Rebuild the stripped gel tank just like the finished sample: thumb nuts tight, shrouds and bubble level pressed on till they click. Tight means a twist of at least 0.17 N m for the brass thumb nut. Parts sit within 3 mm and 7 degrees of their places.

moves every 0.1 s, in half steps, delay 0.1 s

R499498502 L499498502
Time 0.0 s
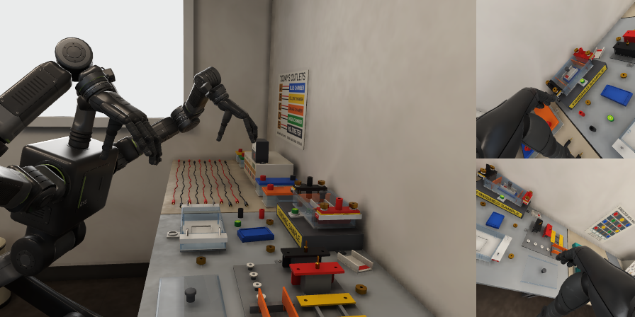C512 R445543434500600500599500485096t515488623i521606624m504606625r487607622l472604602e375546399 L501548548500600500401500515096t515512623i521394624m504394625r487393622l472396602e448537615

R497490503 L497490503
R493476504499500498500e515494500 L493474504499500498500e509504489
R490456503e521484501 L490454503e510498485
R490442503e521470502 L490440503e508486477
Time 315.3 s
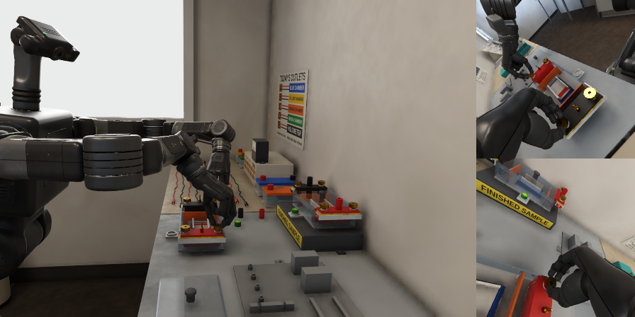C512 R490594472499600501597501476012t514533625i524561625m506561625r490540566l478539559e448539398 L483593534501600501522499598012t515467624i524439625m506441625r490460566l478460559e421548591

R497498503499594498500m500499500 L499504496499596502500
R497492503498548499500 L496498495501550502500
R498490501498482501500 L497496497502482499500m500486505
R496492501500426500500t501500499m500497499e486486440 L495498497502426499500
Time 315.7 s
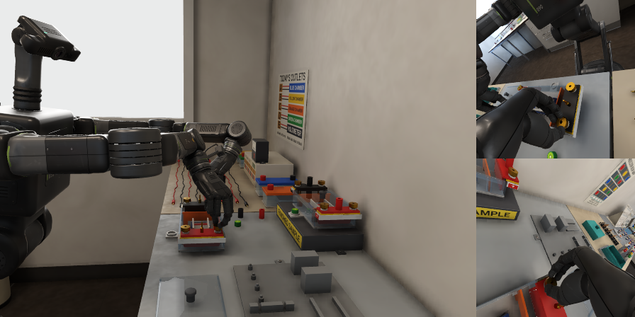C512 R490593473500600500573500432013t519533625i523560625m506562626r490540566l478539559e453537414 L484593534500600500567500574014t515466624i524439625m506435627r490460566l478460559e432547574

R496494499502388499500t497500499e472486404 L494496502500388500500m500505498
R494496500499376498500m500497499 L494496500500376500500m500511496
R498496499499378498500t496500500 L496494499499376498500m500511496
R499500496500384500500t498500500m500499500e459508412 L498498499499382498500
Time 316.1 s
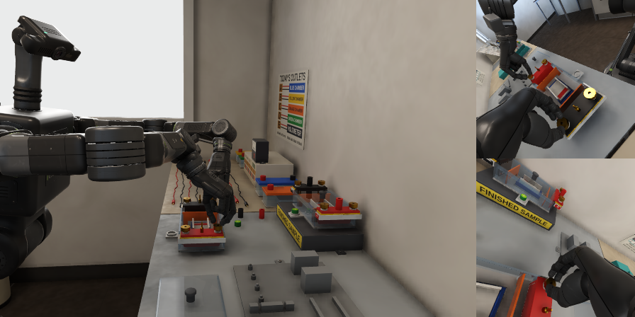C512 R490593473500600500600500495011t516533624i523560625m506559625r490540566l478539559e448535399 L483593534500600502504498600014t515466624i523440625m506436627r490460566l478460559e422548590

R501498496502392499500m500501500 L499498498498392499500
R501498498502400499500 L498498499498402499500
R501498498502406499500 L498498499498406499500
R500498500502412499500m500501500 L497496497499410498500e483468515
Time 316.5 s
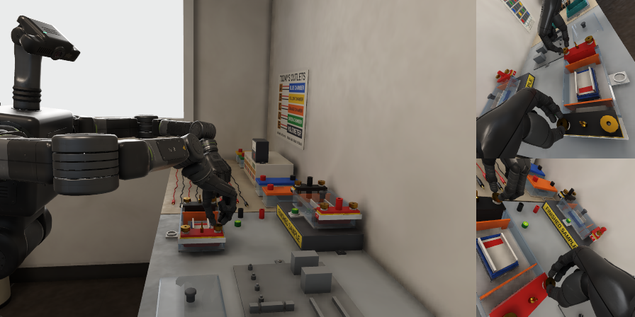C512 R490593473500600499579501562011t515534624i523560625m506560625r490540566l478539559e441537385 L483593534500600501438499578012t515466624i523440625m506439625r490460566l478460559e410546602

R499498498502414499500 L498498499499412498500e501464498
R499498498502412499500 L498498499500412500500
R502496499500406500500 L499498498500406500500
R500500500500400500500 L499498498500400500500
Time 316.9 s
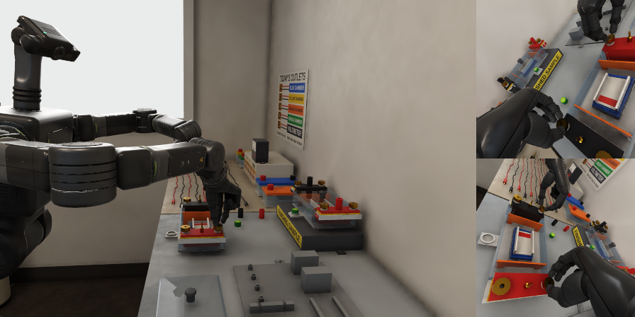C512 R490593472500600500540500592011t515534624i523560625m506560625r490540566l478539559e441540384 L483593534500600501408499538012t515466624i523440625m506439625r490460566l478460559e409540603

R498500501500394500500 L499498498499394498500e554490448
R498500501500386500500 L499498498499386498500
R499498502500376500500 L499498498500376500500
R499498502500374500500 L500498500500374500500e572502406
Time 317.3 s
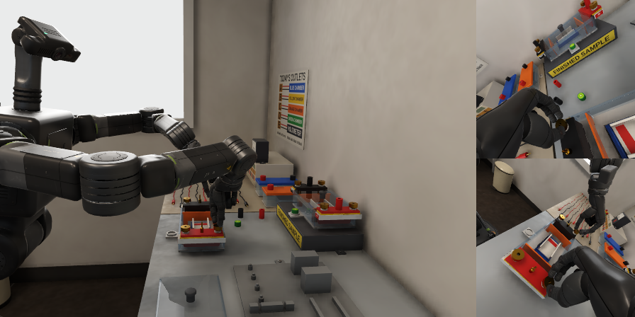C512 R491593472500600500462500593011t515533624i523560625m506560625r490540566l478539559e447547395 L483593533500600500408500461012t515466624i523440625m506439625r490460566l478460559e418538595

R498500501500392500500 L498500499502392501500e557492414
R496506501499432498500 L496508499502432501500e536486441
R498510499499490498500 L496510499501488502500e506486486
R497508497498556499500 L496510501501554502500e475488538
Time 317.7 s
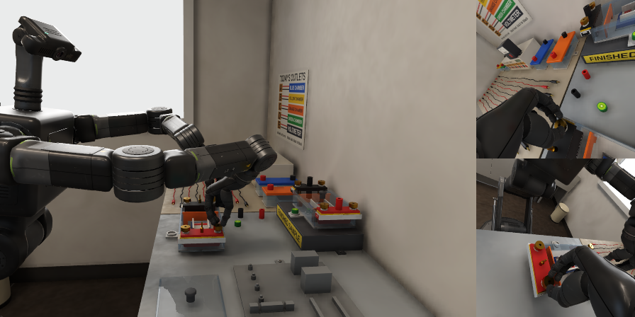C512 R491594473500600501417499555011t515533624i523559625m506560625r490540566l478539559e453547415 L484593533501600500446501416012t515466624i523440625m506440625r490460566l478460559e429537580

R499506496498602499500i501502500 L494510500501600502500e450504576
R499506498498624501500 L496510499501624502500
R499506498500626500500i501503501e456492385 L496508501499626502500m500499502
R498504501502620499500e457472402 L496508501499622502500t498501500
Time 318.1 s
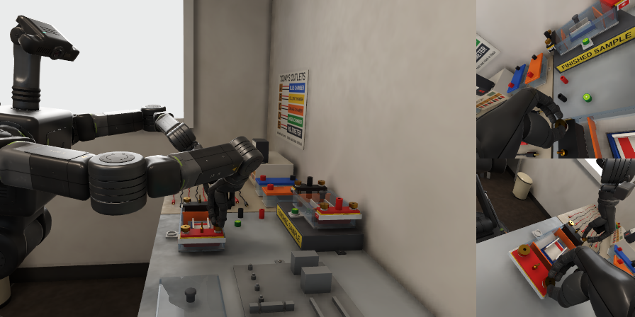C512 R490594472500600499465501594011t514534624i524559624m506560625r490540566l478539559e449548400 L483593533500600501407501463011t516466624i523440625m506441624r490460566l478460559e421536590

R496504501502614499500t502500500i500503501e461440424 L496508501499614502500m501498503
R496504501502602499500 L496508501500602500500m501497503
R496504501502592499500i500502501e478438471 L497508503500592500500m501496503
R494504502502584499500t503500501 L497508503498586501500
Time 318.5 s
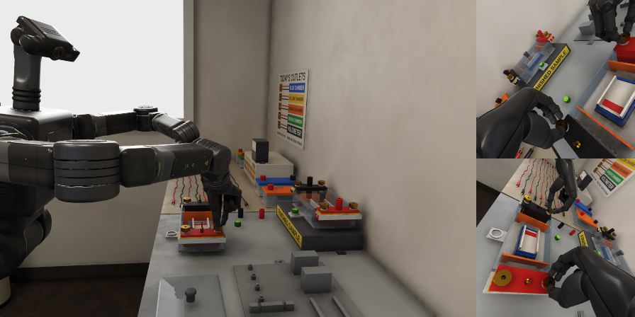C512 R491594472500600499535501594012t513533624i524561625m506561625r490540566l478539559e442539386 L483593533500600501406500533010t515467624i523440625m506443624r490460566l478460559e411537602

R494504502502580499500e495448504 L499508502498582501500m500494503
R494504502502580499500t504500500i500498499 L499508502498580501500m500493503e507520496
R495504504502580499500t504500500 L499508502498580501500m500492503e517522487
R495504505502588499500t505499500 L499508502500588500500m501491504
